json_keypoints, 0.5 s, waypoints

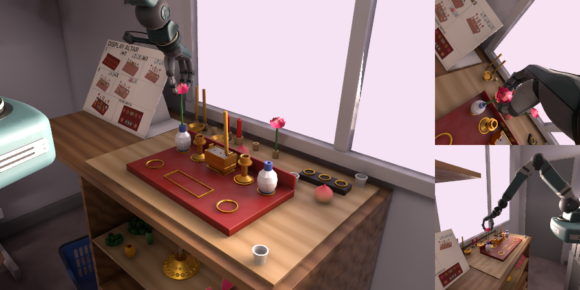R 628 13 224, 3 -3 -100, 100 4 2, 33, tips 15 23 124, 24 71 125, 6 71 125. Base. Camera -196 -553 509, 80 43 -42, 48 -88 1
{"arm": {"points": [625.1, 16.4, 344.4, 601.6, 12.0, 223.8, 654.9, 14.0, 225.1], "thumb": [15.2, 22.5, 124.1], "index": [23.6, 70.8, 124.8], "middle": [6.4, 70.9, 125.1]}, "base": [0.0, 0.0, 0.000]}

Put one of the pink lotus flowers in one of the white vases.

{"arm": {"points": [629.0, 22.0, 304.2, 612.2, 13.3, 184.1, 651.3, 16.5, 184.8], "thumb": [16.0, 28.3, 122.6], "index": [23.4, 68.0, 124.3], "middle": [6.3, 68.7, 124.4]}, "base": [0.1, 0.0, 0.001]}
